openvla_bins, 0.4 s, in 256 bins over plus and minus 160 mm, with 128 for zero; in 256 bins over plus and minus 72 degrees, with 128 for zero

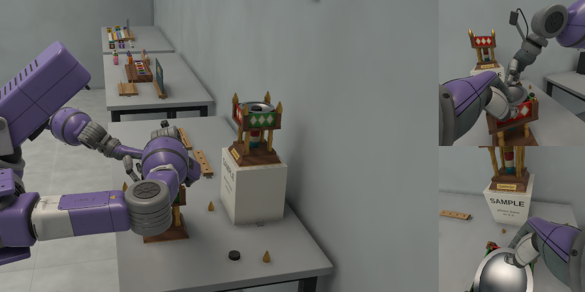R -122 104 1414, -40 55 73, 92 23 32, 5, tips 15 32 124, 16 58 126, 6 44 65, -10 42 57. L -224 109 1397, 36 92 -13, -93 35 -9, 4, tips 16 -35 124, 15 -63 125, 7 -44 65, -10 -42 58. Base. Camera 833, 2 -92 -40

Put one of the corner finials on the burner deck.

130 123 128 128 128 128 76 128 118 128 127 142 128 128 128 133 128 126 134 129 122 126 128 128 128 43 127 134 128 129 124 128 127 129 133 128 129 133 128 128 128
